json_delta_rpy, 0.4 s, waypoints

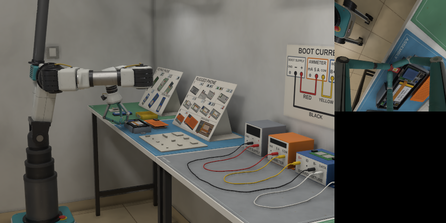R 437 18 4, 22 2 -98, 98 -2 22, 10, tips 0 -6 168, 12 6 167, -13 6 167. Base. Camera -232 -2102 518, 40 90 -19, 91 -41 0

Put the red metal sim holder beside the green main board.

{"arm": {"position": {"x": 5.7, "y": 0.3, "z": -0.3}, "rotation": {"roll": 0.1, "pitch": 0.1, "yaw": -0.3}, "grip": 0.00, "thumb": {"thumb_x": 0.0, "thumb_y": 3.6, "thumb_z": -2.6}, "index": {"index_x": -3.4, "index_y": -2.8, "index_z": -1.6}, "middle": {"middle_x": 4.2, "middle_y": -2.9, "middle_z": -2.5}}, "base": {"forward": 0.0, "left": -0.1, "turn_left": 0.0}}
